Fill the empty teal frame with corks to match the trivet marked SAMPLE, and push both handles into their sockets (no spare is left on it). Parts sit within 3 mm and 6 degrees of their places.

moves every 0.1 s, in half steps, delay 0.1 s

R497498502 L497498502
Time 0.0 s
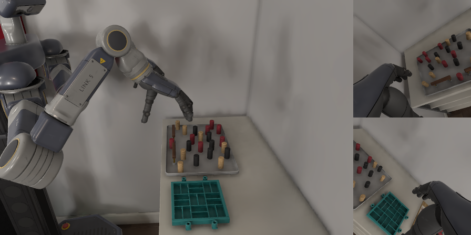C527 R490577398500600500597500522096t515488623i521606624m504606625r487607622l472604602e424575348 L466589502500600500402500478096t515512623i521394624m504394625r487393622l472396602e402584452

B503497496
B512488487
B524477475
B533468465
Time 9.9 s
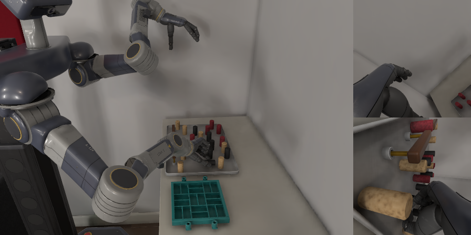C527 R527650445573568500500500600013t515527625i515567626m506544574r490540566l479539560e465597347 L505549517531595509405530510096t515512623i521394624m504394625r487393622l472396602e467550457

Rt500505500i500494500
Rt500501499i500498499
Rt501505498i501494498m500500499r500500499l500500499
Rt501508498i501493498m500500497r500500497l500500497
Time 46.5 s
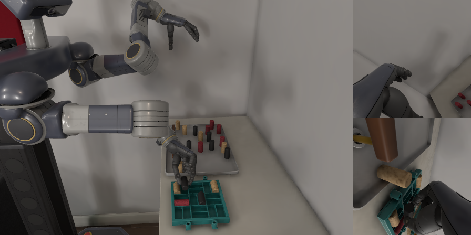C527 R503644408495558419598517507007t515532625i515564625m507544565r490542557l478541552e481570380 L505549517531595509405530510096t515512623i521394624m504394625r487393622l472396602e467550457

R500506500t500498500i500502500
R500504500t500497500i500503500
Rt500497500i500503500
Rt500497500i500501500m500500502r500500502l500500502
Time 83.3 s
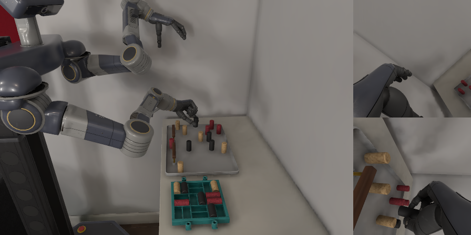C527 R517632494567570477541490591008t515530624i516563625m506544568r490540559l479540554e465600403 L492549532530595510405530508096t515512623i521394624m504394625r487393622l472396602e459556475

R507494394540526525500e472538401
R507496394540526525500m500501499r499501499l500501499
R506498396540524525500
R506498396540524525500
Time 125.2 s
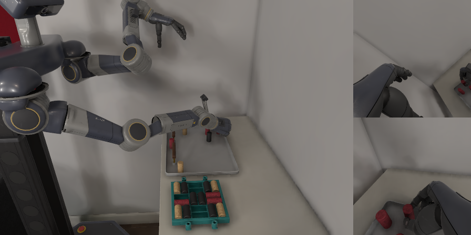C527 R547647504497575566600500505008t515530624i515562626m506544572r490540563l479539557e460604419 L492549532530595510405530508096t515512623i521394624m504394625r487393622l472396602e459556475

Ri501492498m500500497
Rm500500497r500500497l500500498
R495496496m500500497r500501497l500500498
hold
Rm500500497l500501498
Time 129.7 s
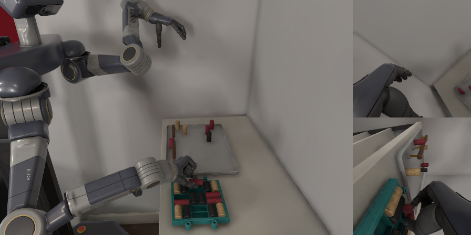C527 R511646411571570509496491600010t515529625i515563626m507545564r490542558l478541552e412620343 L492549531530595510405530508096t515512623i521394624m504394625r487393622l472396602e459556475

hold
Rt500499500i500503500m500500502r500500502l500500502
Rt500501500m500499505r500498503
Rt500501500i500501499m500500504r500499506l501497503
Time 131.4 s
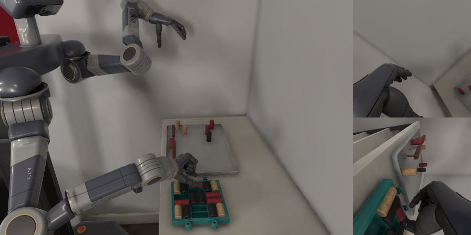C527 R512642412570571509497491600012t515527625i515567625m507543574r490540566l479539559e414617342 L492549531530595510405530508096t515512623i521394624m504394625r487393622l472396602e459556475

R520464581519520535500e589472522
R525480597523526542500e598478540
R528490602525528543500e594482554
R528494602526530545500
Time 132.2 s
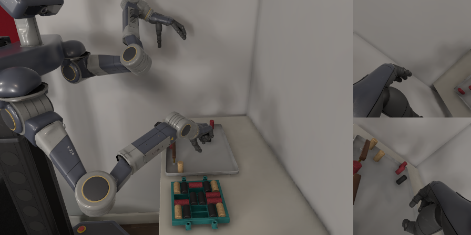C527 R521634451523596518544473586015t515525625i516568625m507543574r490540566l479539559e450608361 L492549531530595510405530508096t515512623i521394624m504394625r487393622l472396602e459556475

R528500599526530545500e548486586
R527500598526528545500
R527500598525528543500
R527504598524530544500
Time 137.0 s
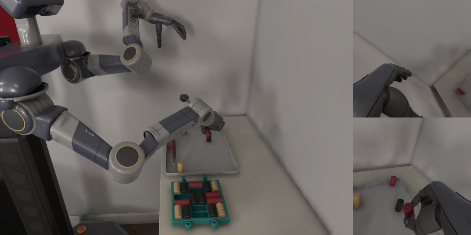C527 R527631469489593535573483567008t515532624i516564625m507544564r490542557l478541552e461602378 L492549531530595510405530508096t515512623i521394624m504394625r487393622l472396602e459555475

R472500373471468459500e449510414
R471500371472468461500e442508418
R471500371472468461500e434512423
R472502373472468461500e428514429
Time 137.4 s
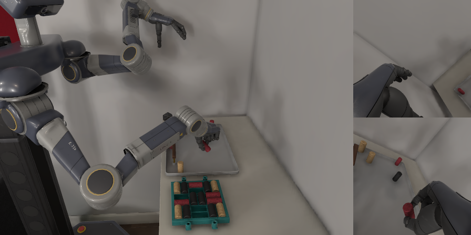C527 R522631440514598515549480585008t515532624i516564625m507544564r490542557l478541552e450605358 L492549531530595510405530508096t515512623i521394624m504394625r487393622l472396602e459555475

R472502373472468461500e420514435
R471502371472468461500e414514444
R472504370473470458500e410516453
R472514373473470458500
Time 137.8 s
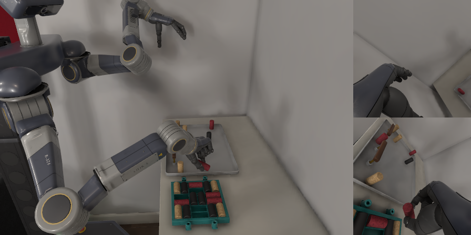C527 R517631411541591501523488597008t515532624i516564625m507544564r490542557l478541552e432608343 L492549531530595510405530508096t515512623i521394624m504394625r487393622l472396602e459555475

R474526376473470462500
R478536395477474469500
R484544421483482475500
R491540457489490485500e466518506
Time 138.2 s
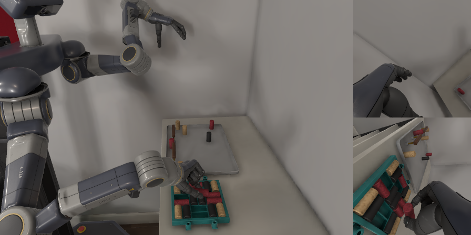C527 R513636385566575498500503600008t515532624i516564625m507544564r490542557l478541552e412615339 L492549531530595510405530508096t515512623i521394624m504394625r487393622l472396602e459556475

R495528484494496494500
R498514497
hold
hold
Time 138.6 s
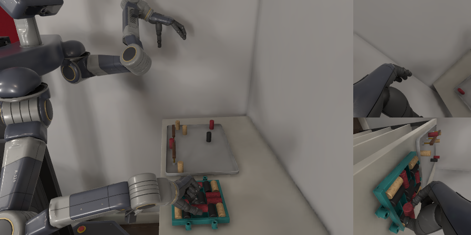C527 R512642378571570497496508600008t515532624i516564625m507544564r490542557l478541552e406619340 L492549531530595510405530508096t515512623i521394624m504394625r487393622l472396602e459556475

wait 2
R498498504
R500498504
R500498504
hold
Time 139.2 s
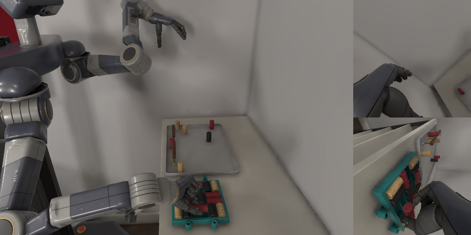C527 R512642379571570497496508600008t515532624i516564625m507544564r490542557l478541552e407618340 L492549531530595510405530508096t515512623i521394624m504394625r487393622l472396602e459556475

Rt501506498
hold
hold
R500500500500498500500
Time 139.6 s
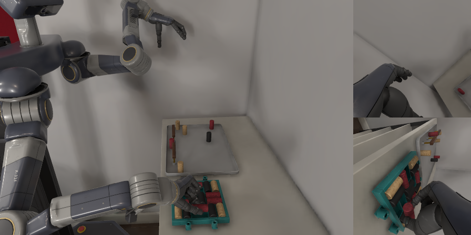C527 R512642379571570497496508600008t515532624i516564625m507544564r490542557l478541552e407618340 L492549531530595510405530508096t515512623i521394624m504394625r487393622l472396602e459556475

R502502499500496500500
R500508500
R498516501t501505499i500495499
R498516501t500502500i500498500
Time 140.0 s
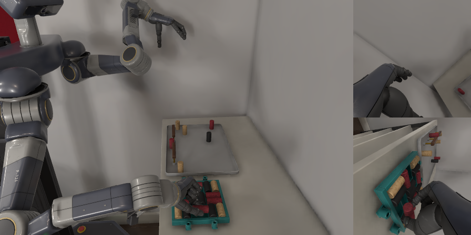C527 R513644379571571498494508599008t515531624i515564625m507544564r490542557l478541552e407619341 L492549531530595510405530508096t515512623i521394624m504394625r487393622l472396602e459556475

R498512501498500501500t500499500i500501500
R497506502t500498500i501502500
R497502502t500497500i500503500
R498500501
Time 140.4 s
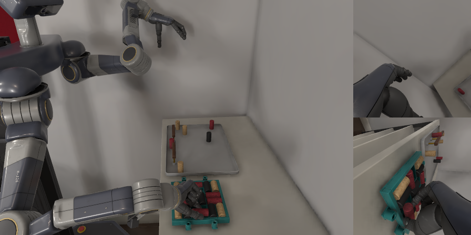C527 R513646379570571498494509599011t515529624i516567625m507544564r490542557l478541552e407620342 L492549531530595510405530508096t515512623i521394624m504394625r487393622l472396602e459556475

Rt500497500i500501500m500499503r500500502l500500502
Rt500497500m500500506r500498503l501498503
Rm500499507r500497504l501498503
R498496501i499501500m499500506r500498504l500499503
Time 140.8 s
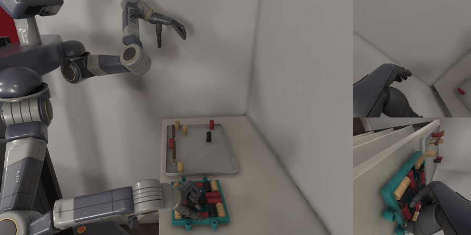C527 R513646379570571498494509599015t515526624i516568625m507544570r490540561l479539555e407620342 L492549531530595510405530508096t515512623i521394624m504394625r487393622l472396602e459556475

R497482502m499499503r500499503l500499503
R497466506501500502500m500500502r500500502l500500502
R497450518500500512500m500500502r500500502l501500502
R494442534499502522500e548446472
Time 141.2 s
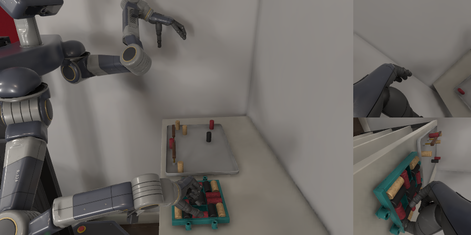C527 R512642379569572498494508599015t515526624i515569625m506543573r490539564l478539558e408618341 L492549531530595510405530508096t515512623i521394624m504394625r487393622l472396602e459556475

R491454556501502537500r500500502l500500502e572434476
R488470574502502550500r500501501l500500501e594432494
R488484582500502556500r500501501e603438514
R487492584498504557500e604448531
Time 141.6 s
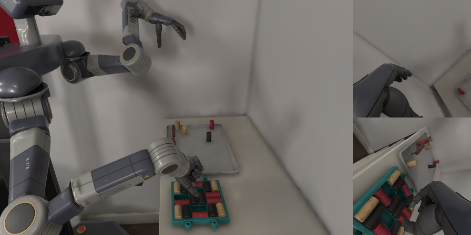C527 R510634392544590498493506600015t515526624i515569625m506543574r490540566l479539559e423605336 L492549531530595510405530508096t515512623i521394624m504394625r487393622l472396602e459556475

R487496584499504558500e601456545
R487496584499502558500e594464558
R487498584501502557500e591472572
R487500584501504557500e580482581
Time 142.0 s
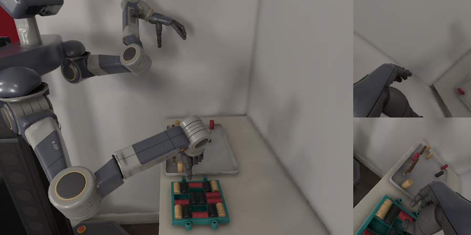C527 R506634411500600496493504600015t515526624i515569625m506543574r490540566l479539559e444595345 L492549531530595510405530508096t515512623i521394624m504394625r487393622l472396602e459556475

R487504584498504557500e572488590
R488510582499502554500e561496596
R488514567500502547500e545502589
R490516550500502535500e531504572
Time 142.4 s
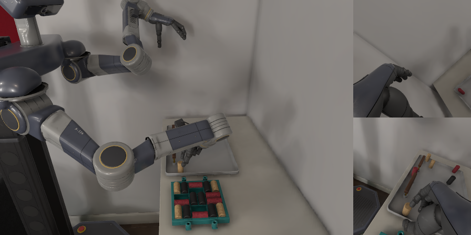C527 R502635429459591496494501600015t515526624i515569625m506543574r490540566l479539559e460592364 L492549531530595510405530508096t515512623i521394624m504394625r487393622l472396602e459556475

R494514529499502519500
R497510511501502506500
hold
R497500499500500500500
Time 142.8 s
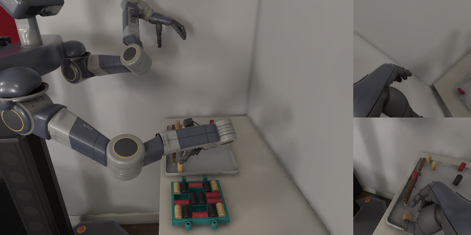C527 R501637434447585497495500600015t515526624i515569625m506543574r490540566l479539559e464593374 L492549531530595510405530508096t515512623i521394624m504394625r487393622l472396602e459556475

hold
hold
hold
hold
R496500498
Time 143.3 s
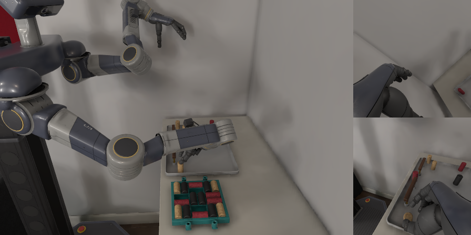C527 R501637434447585497495500600015t515526624i515569625m506543574r490540566l479539559e464593375 L492549531530595510405530508096t515512623i521394624m504394625r487393622l472396602e459556475

hold
hold
hold
R497514502
R497530502
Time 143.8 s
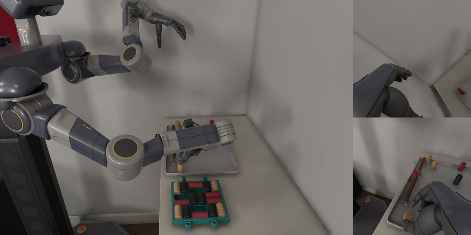C527 R501638434447585497495500600015t515526624i515569625m506543574r490540566l479539559e464594374 L492549531530595510405530508096t515512623i521394624m504394625r487393622l472396602e459556475

R496536500
R497530499502500499500
R497520499
R497512499t500504500i500495500
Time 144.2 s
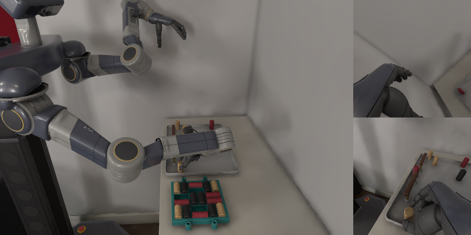C527 R500645434447585498495500600015t515526624i515569625m506543574r490540566l479539559e463597376 L492549531530595510405530508096t515512623i521394624m504394625r487393622l472396602e459556475

R498506501
R498504501t500504500i500494500
Rt500504500i501494500
Rt500499500i501494500
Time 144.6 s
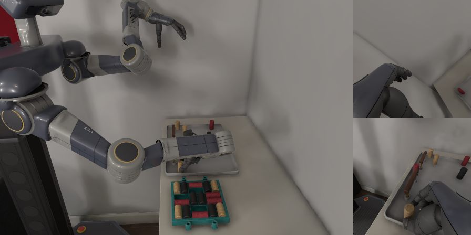C527 R501647434447585498495499600010t515529624i515564626m506543574r490540566l479539559e463598377 L492549531530595510405530508096t515512623i521394624m504394625r487393622l472396602e459556475

Rt500503499i501496499
Rt501508498i501493497m500500497r500500497l500500498
Ri501495498l501500497
R496498500t501510498i501493498m500500497r500500497
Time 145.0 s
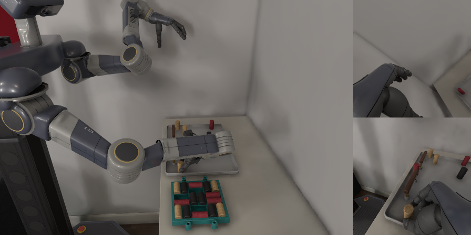C527 R501647434447585498495499600009t515529624i516562626m506543574r490540565l479539559e463598377 L492549531530595510405530508096t515512623i521394624m504394625r487393622l472396602e459556475

Rt501509498m500500497r500500497l501501497
Rm500500497r500500497
R497496499t501507498m500500497r500500497l500500498
R497486499m500500497r500501497l500500498
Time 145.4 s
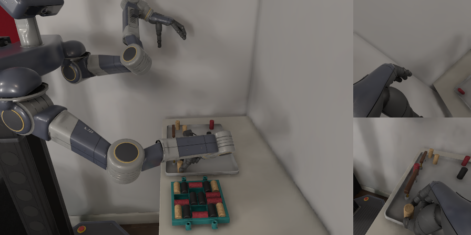C527 R500647434447585498495500600008t515530624i516562626m506543569r490540561l479540555e463598376 L492549531530595510405530508096t515512623i521394624m504394625r487393622l472396602e459556475

R499474498499500498500
R499460494500500488500m500500497l500501499
R501454486501500478500e488482456
R501464474505502465500m500501498r499501499l500501499e475488434
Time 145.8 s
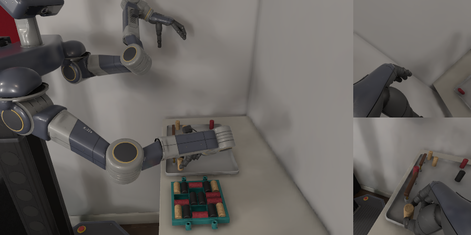C527 R501642433450587497495500600008t515530624i516562626m506543566r491541558l479540553e463596373 L492549531530595510405530508096t515512623i521394624m504394625r487393622l472396602e459556475

R501478467505504453500e458502420
R503490461505504446500e446514420
R503496461506502443500e440522429
R504498463506502443500e433528437
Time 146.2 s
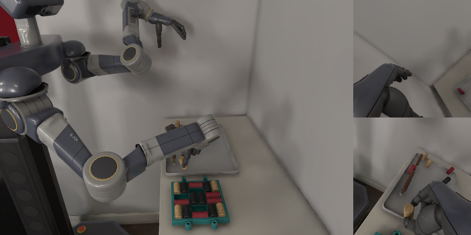C527 R503637425487599502497498600008t516530624i516562626m506544564r490542558l478541552e450597353 L492549531530595510405530508096t515512623i521394624m504394625r487393622l472396602e459556475

R504498463504502444500
R504500463505504446500
R504502463507504445500
R504504463506502443500e410554477
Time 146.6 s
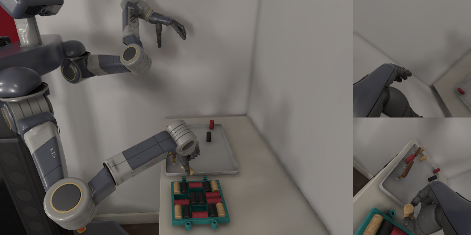C527 R506637418524597505498495600008t516530624i516562626m506544564r490542558l478541552e437604344 L492549531530595510405530508096t515512623i521394624m504394625r487393622l472396602e459556475

R504504463504502444500
R504508463504502444500
R506512466504504447500
R504516472503504454500
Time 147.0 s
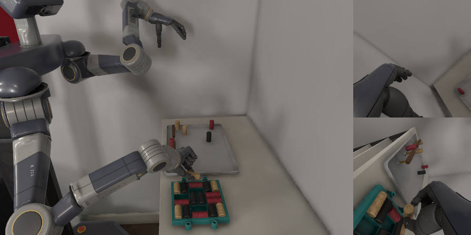C527 R509638409567574508497492600008t516530624i516562626m506544564r490542558l478541552e411621344 L492549531530595510405530508096t515512623i521394624m504394625r487393622l472396602e459556475

R504518479503502466500e439542531
R502514487501500481500
R500510496500500493500
R498506501499500498500
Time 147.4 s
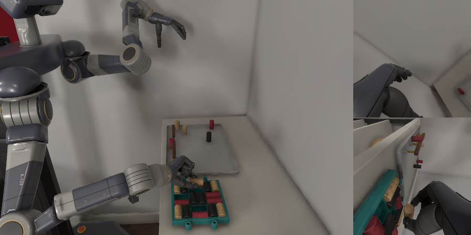C527 R511641404581558508497491600008t516530624i516562626m506544564r490542558l478541552e402628349 L492549531530595510405530508096t515512623i521394624m504394625r487393622l472396602e459556475

R498500501
hold
hold
R498506501500498500500
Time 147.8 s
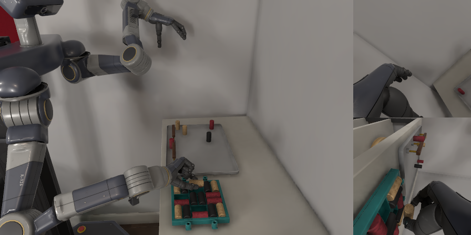C527 R511641404582557508497491600008t516530624i516562626m506544564r490542558l478541552e402628349 L492549531530595510405530508096t515512623i521394624m504394625r487393622l472396602e459556475

R500514500t501506499i500494499
R498514501502498499500t500502500i500498500
R498510501t500499500i500501500
R498506501t500498500i500502500
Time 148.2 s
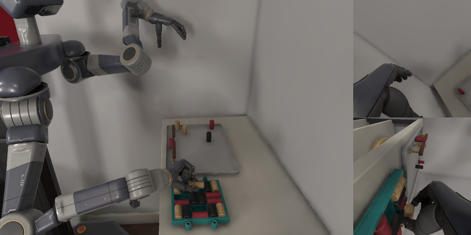C527 R511643404582557509495491599009t516530624i515563626m506544564r490542558l478541552e401629350 L492549531530595510405530508096t515512623i521394624m504394625r487393622l472396602e459556475

R498502501t500497500i500503500
R498500501t500497500
Rt500499500i500503500m500500502r500500502l500500502
Ri500502499m500499505r500500504l501498503
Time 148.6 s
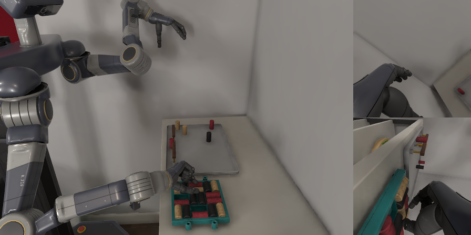C527 R511645404582557509495491599013t515527624i516566626m506544564r490542558l478541552e401629351 L492549531530595510405530508096t515512623i521394624m504394625r487393622l472396602e459556475

Rm500499504r500499503l501497503
R497496502m500500502r500500502l501498503
R497486502m500500502r500500502
R499472505499500503500m500500502r500500502l500500502
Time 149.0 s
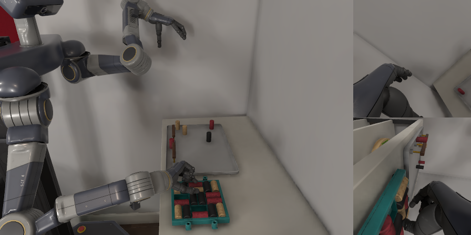C527 R511644404582557509495491599014t515527624i516568625m506544569r490541561l479538556e401629350 L492549531530595510405530508096t515512623i521394624m504394625r487393622l472396602e459556475

R499458522502502511500m500500502r500500502
R499452545505506520500t500499500i500501500m500500502r500500502l500500502
R498460575509510534500m500500502r500500502
R496474600511512547500m500500502e606458495
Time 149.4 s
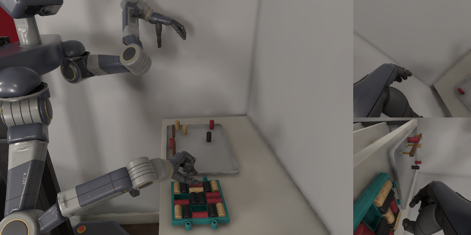C527 R511637409577563509498489599014t515526624i516568625m506543571r490541564l479538558e408625347 L492549531530595510405530508096t515512623i521394624m504394625r487393622l472396602e459556475

R498486610513512553500t500499500m500500502r500499501l500501501e618458514
R499492612513514553500m500500502r500499501e615462534
R497494613514514555500i499500500e607466551
R497494613515514554500e598470563
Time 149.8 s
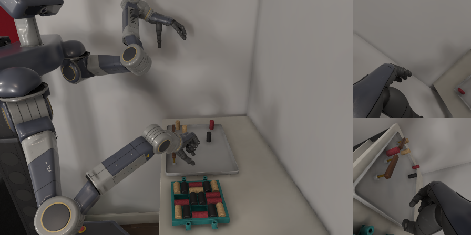C527 R510634432549587509513483598016t515525624i516569625m507543573r490540566l478539560e432616349 L492549531530595510405530508096t515512623i521394624m504394625r487393622l472396602e459556475

R497496613515514554500e586472572
R499498612514514555500e577474580
R499498612513514553500e565476587
R498498610514514552500i500499500e554480591
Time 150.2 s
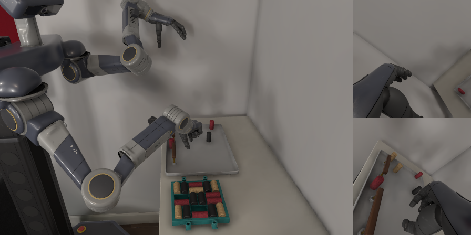C527 R509634457510598516531482593016t515525624i515569625m507543574r490540566l478539560e452609365 L492549531530595510405530508096t515512623i521394624m504394625r487393622l472396602e459556475

R498500610514514552500e542482596
R499502609513514553500e535484603
R498504608513514553500e525484606
R498510603513514550500e514486607
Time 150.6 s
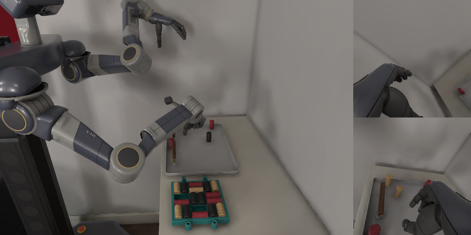C527 R508634482472593526547489588016t515525624i515569625m507543574r490540566l478539560e463604387 L492549531530595510405530508096t515512623i521394624m504394625r487393622l472396602e459556475

R498516587513512541500e506488596
R497518567509510532500
R500514535506506518500
R499510510
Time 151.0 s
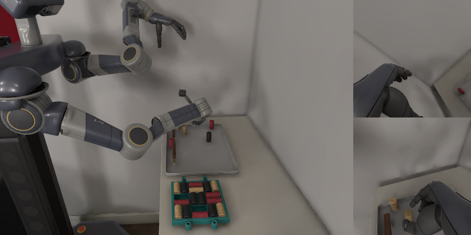C527 R506637503445575537556500583016t515525624i515569625m507543574r490540566l478539560e464601409 L492549532530595510405530508096t515512623i521394624m504394625r487393622l472396602e459556475

R499504498500502500500
R496500498
R496500498
hold
